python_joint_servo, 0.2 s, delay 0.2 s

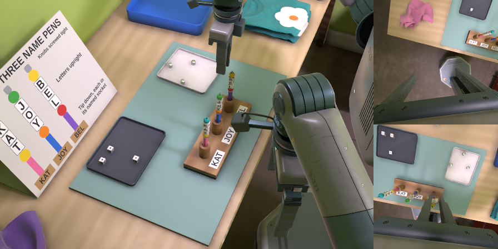R joints 122 43 -113 130 -72 76 -81, 449 -191 192, 0 0 -100, -32 -95 0, 23. L joints 132 62 -94 133 127 -101 73, 363 300 332, 0 0 -100, 0 -100 0, 128. Torso joints 624. Base. Camera 513 771 1098, 2 -64 -77, -100 -3 0
right.servo_j([2.130, 0.755, -1.971, 2.273, -1.258, 1.320, -1.417])
right.gripper.move(0.023)
left.servo_j([2.301, 1.090, -1.636, 2.315, 2.220, -1.761, 1.278])
left.gripper.move(0.128)
torso.move(0.624)
base.move(0.000, 0.000, 0.000)

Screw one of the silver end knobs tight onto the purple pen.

right.servo_j([2.075, 0.941, -2.014, 2.077, -1.331, 1.410, -2.045])
left.servo_j([2.300, 1.091, -1.637, 2.317, 2.218, -1.759, 1.279])
torso.move(0.625)
